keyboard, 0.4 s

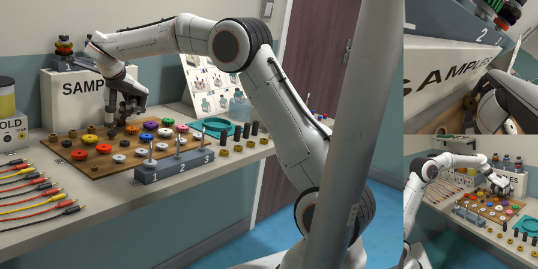R -214 452 1188, -3 100 3, 33 -2 94, 23, tips 23 34 155, 24 97 156, 9 61 97, -14 58 86, -30 57 78. Base. Camera 463, 4 36 93, 100 -10 0

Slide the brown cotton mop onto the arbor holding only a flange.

> d24 r38 s56 x15 thumb 0 2 -1 index 0 -2 1 middle 0 1 -6 ring 0 1 -5 little -1 2 -4
